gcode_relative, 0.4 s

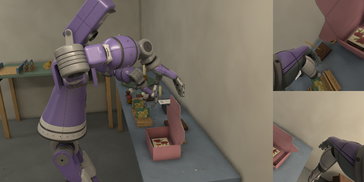R 391 -314 1227, 0 0 -100, 100 0 0, 96, tips 15 -12 123, 21 106 124, 4 106 125, -13 107 122. L 417 194 965, -11 22 -97, -98 11 13, 22, tips 15 -28 124, 24 -65 125, 6 -66 125, -10 -40 66. Base. Camera 113 -1343 1624, 14 93 -34, 99 -16 -3

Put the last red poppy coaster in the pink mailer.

T2 G91 G1 X-4.0 Y109.2 Z2.9 A-1.8 B-3.6 C29.0 S22.5
